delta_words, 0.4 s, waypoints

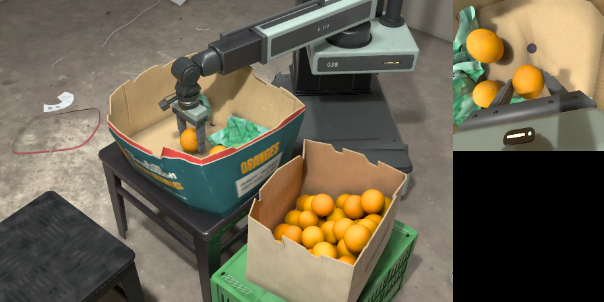R -144 1104 1306, -1 100 0, -71 -1 71, 71. Camera 1563, -2 66 75, 100 3 0

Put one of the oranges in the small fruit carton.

R up 106 near 1 close 6
